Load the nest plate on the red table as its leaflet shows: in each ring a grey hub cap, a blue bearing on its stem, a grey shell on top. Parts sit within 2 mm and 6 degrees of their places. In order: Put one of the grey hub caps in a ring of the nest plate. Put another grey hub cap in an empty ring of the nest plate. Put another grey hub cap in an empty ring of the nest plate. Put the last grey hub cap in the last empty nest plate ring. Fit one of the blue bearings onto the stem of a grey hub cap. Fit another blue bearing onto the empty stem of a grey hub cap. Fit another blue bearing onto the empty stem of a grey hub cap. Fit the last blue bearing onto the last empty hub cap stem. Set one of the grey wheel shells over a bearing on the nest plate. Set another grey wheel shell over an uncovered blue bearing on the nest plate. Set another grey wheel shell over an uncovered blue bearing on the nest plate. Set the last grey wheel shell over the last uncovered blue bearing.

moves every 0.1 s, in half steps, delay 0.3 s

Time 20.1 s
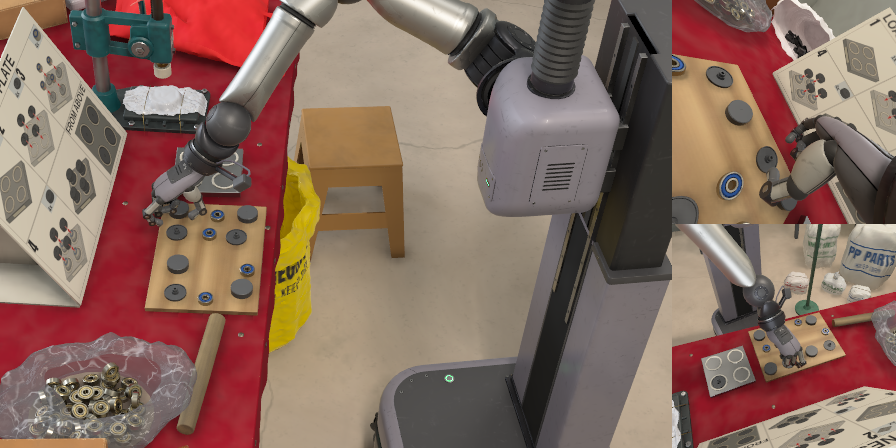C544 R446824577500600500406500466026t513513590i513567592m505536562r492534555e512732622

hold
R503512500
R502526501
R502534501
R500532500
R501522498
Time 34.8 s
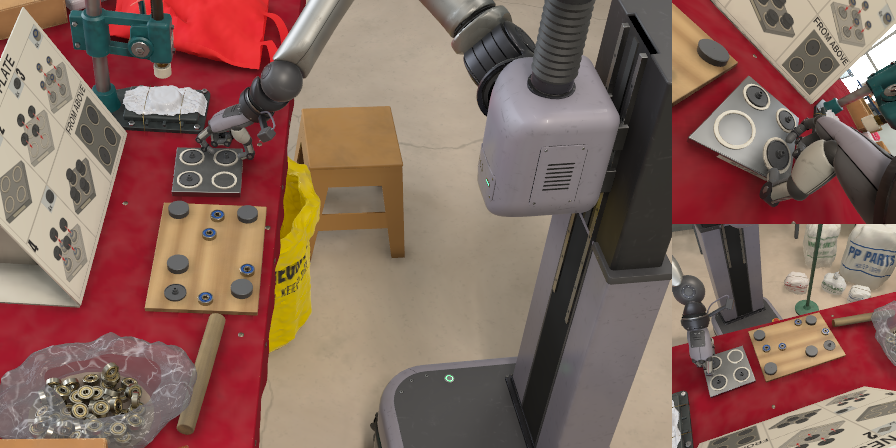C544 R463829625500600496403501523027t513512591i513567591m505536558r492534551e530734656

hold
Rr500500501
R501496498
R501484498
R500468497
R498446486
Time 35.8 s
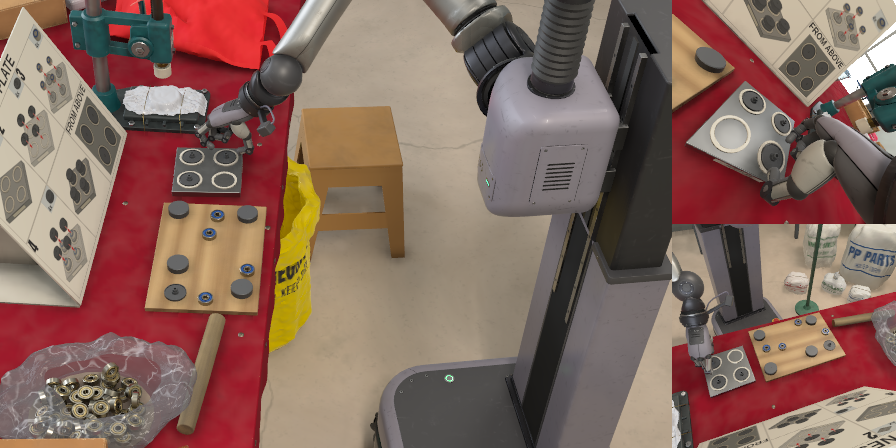C544 R463823624500600496403501523025t513513591i513566591m505536562r492534555e532729655

R479492374502470501500
R478498372502470501500
R480500370502470501500e452504422
R480500370502470501500e456508420
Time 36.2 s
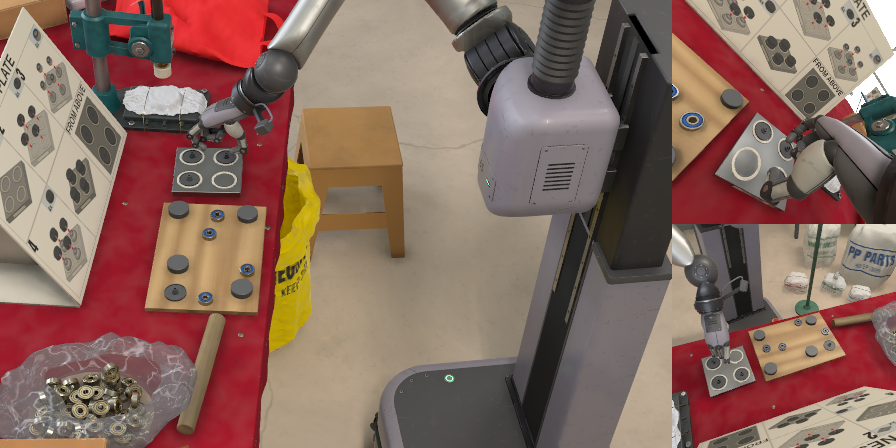C544 R460816606500600497400501510025t513513591i513566591m505536562r492534555e526724644

R480498370500470500500e461510421
R480498370500470500500e464512416
R478498372502470501500e467516415
R481500371502470501500
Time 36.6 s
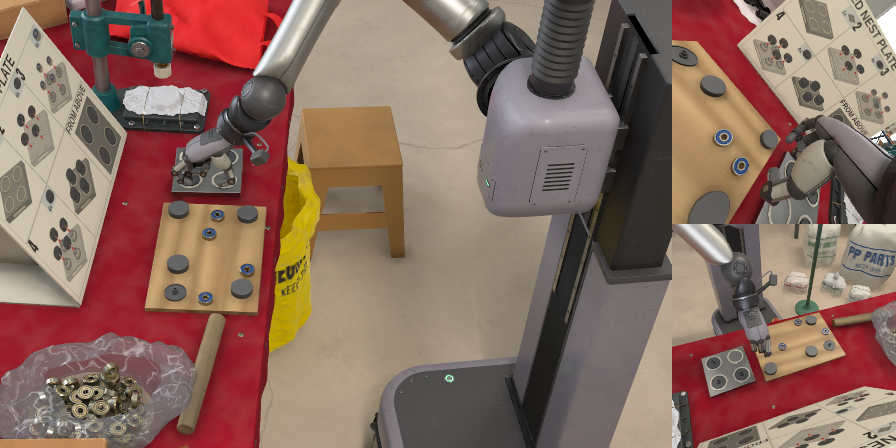C544 R456817586500600498400500494025t513513591i513566591m505536562r492534555e518725630

R480500373502470501500
R481504376502472501500
R480510383502474501500
R488524410
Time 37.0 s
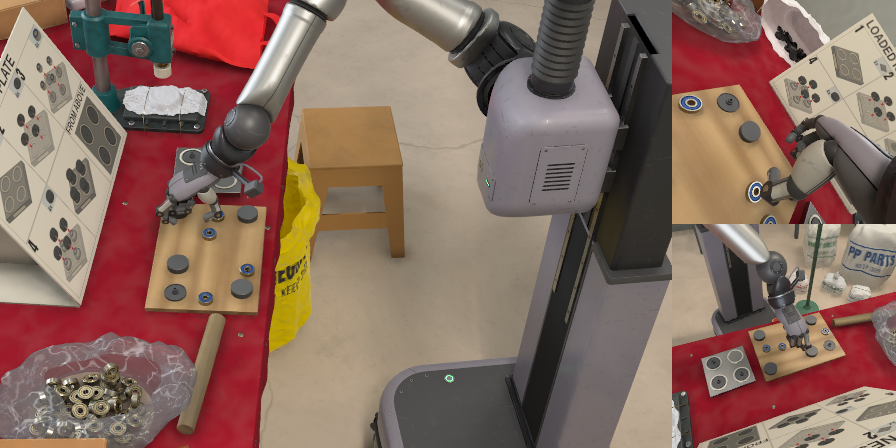C544 R452817562501600500403501474025t513513591i513566591m505536562r492534555e513728615

R493534441
R498534472
R500526490
hold
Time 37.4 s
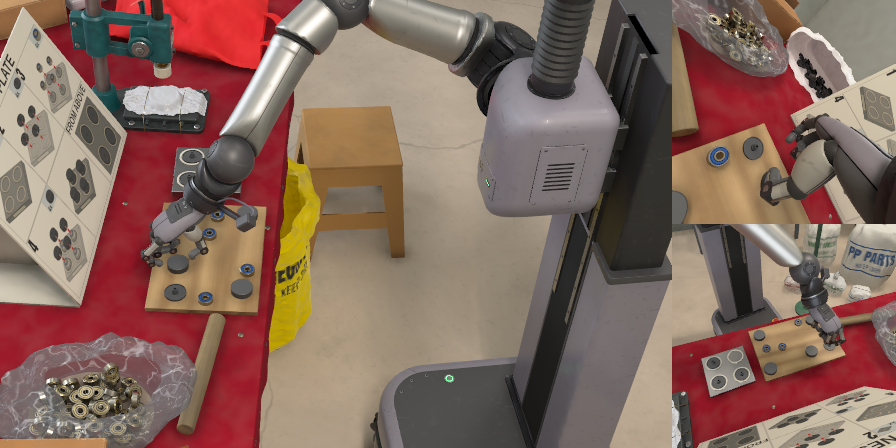C544 R449819546501600501407501464025t513513591i513566591m505536562r492534555e510735604

hold
hold
hold
R503512500
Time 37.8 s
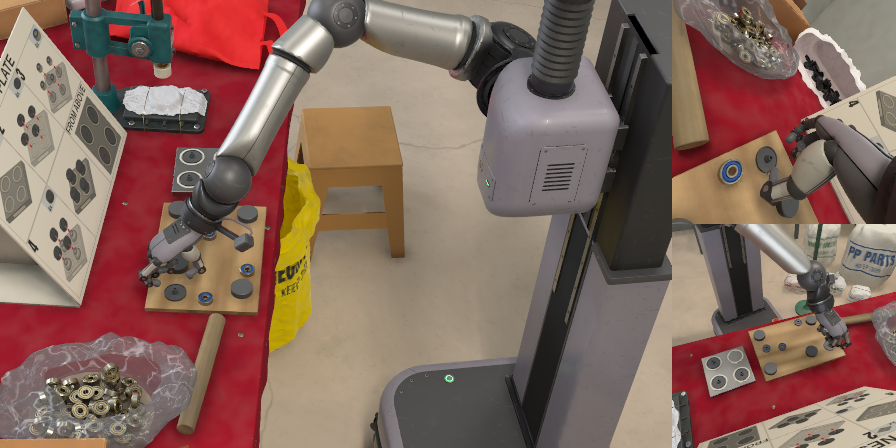C544 R449824544501600500407501463025t513513591i513566591m505536562r492534555e509738602

R503524500499498502500
R503534500
R503532500
R503522500
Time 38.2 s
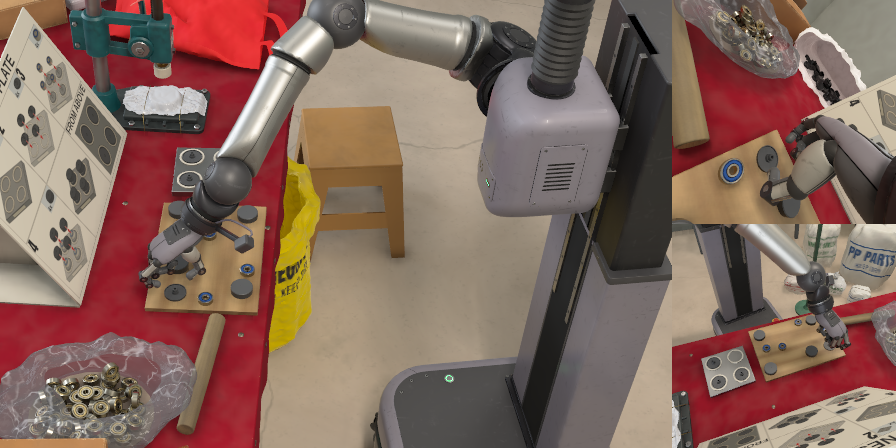C544 R449826544500600500407500463025t513513591i513566591m505536562r492534555e509739602

hold
hold
Rt501503500i501496500
Rt501504500i501495500
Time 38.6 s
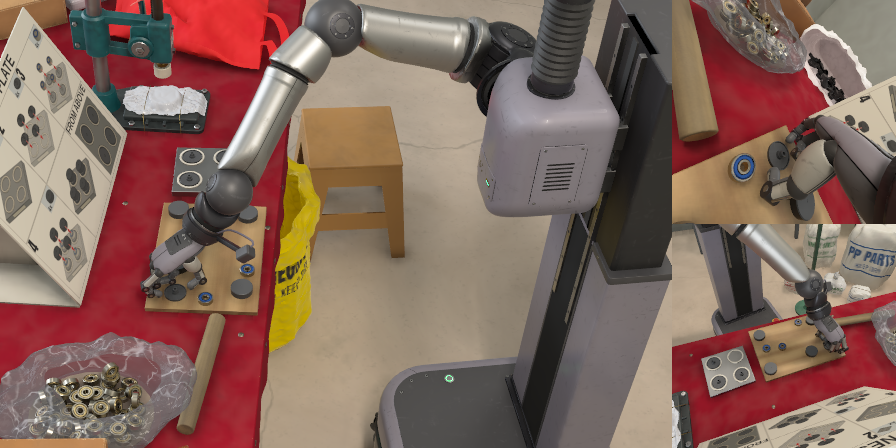C544 R449830544500600500407500462025t513513591i513566591m505536562r492534555e508741601

hold
Ri500495500
Ri500495500
Rt500498500i499500500
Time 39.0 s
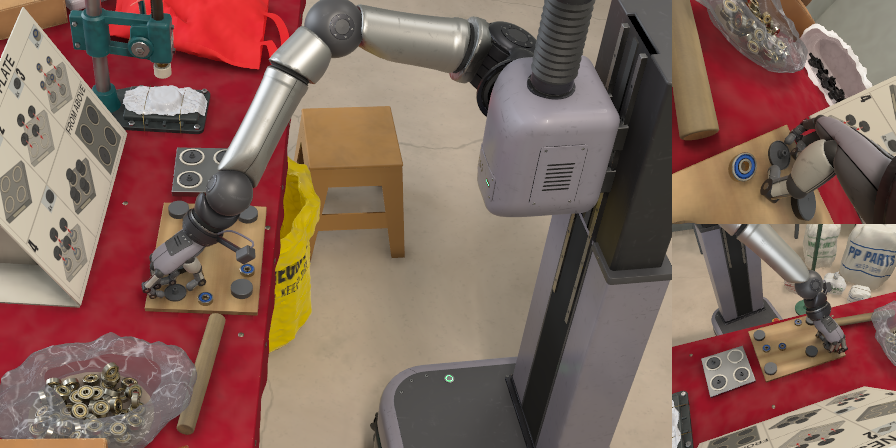C544 R449830544500600500407500463020t513516591i514562591m505536562r492534555e508741601

Rt500501499i500499499r500500499
Rt500503499i500498499m500500498r500500498
Rt500504499i501495499m500500497
Rr500500497
Rt500503500i501495499m500500497
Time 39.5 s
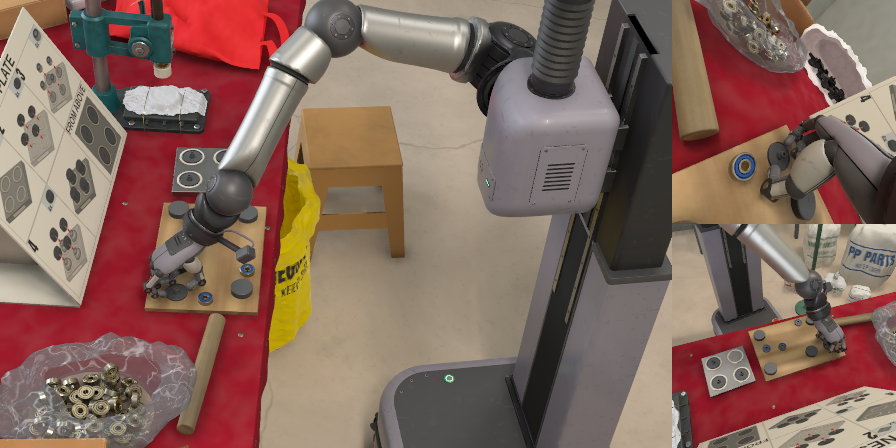C544 R449830544500600500407500463019t514516590i514560591m505536562r492534555e508741601

Rt501504499i501494498m500500497r500500498
Rt501505499i501493498r500500498
Rm500500497r500500498
hold
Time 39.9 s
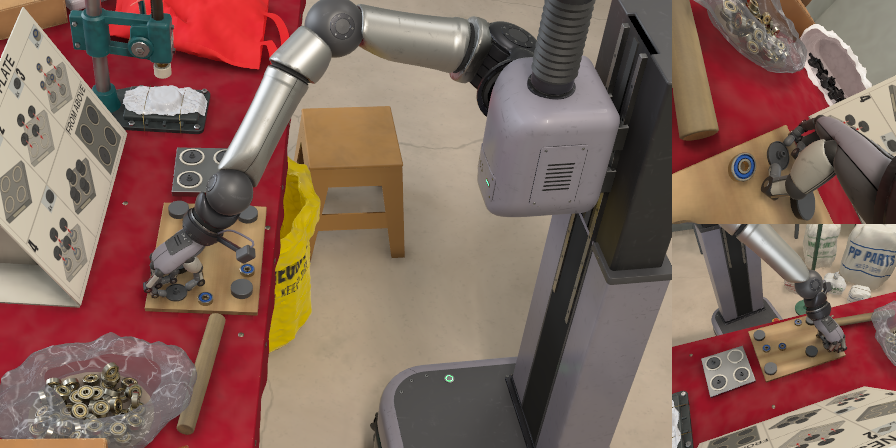C544 R449830544500600500407500463018t514517591i514560591m505536558r492534552e508741601

R501492498t500506498m500500498r500500498
R500476500
R501452508500502500500m500501498r500501498
R505428523
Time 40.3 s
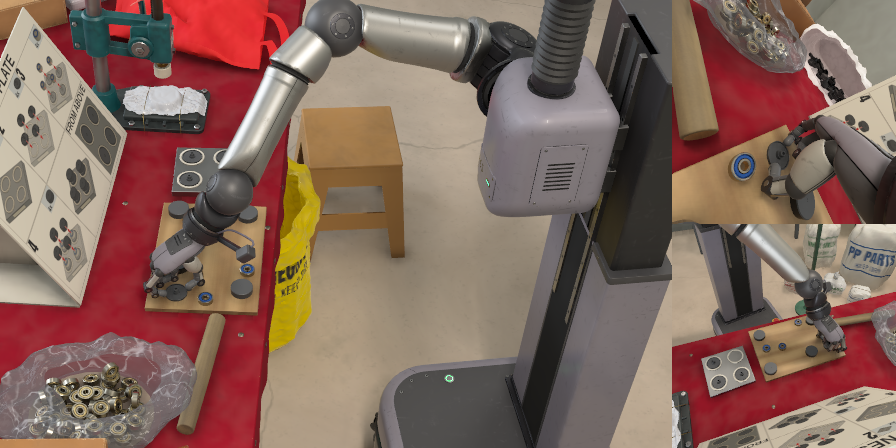C544 R449830544500600500407500463018t514517591i514560592m505536555r492534550e508741601

R513428554500508500500
R522446589500518500500
R527472617500526500500i501492497r500501499
R530488630500530500500
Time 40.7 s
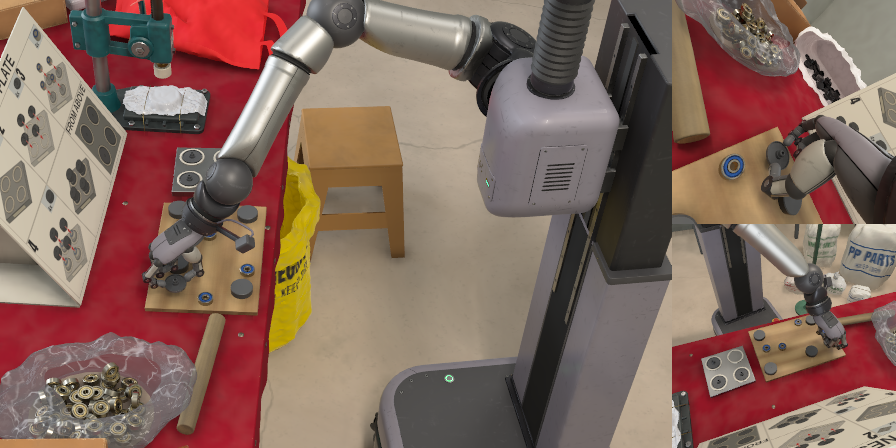C544 R449822546500600500407500464018t514518591i514560592m505537553r492535548e510734606

R530496634500532500500
R531500635500532500500
R531500635500532500500
R532500634501532498500e539492594
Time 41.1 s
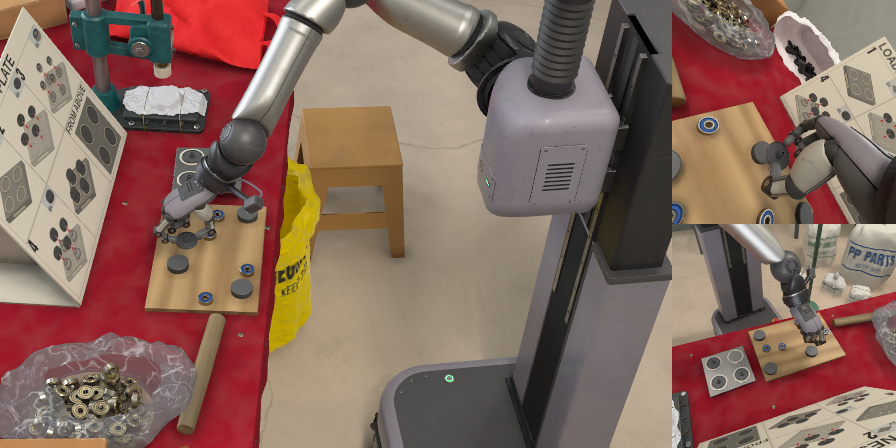C544 R454817566500600500403500478018t514518591i514560592m505537553r492536547e515726619

R531500632501530498500
R530502630501530498500
R526512612501524498500
R521524584500516500500
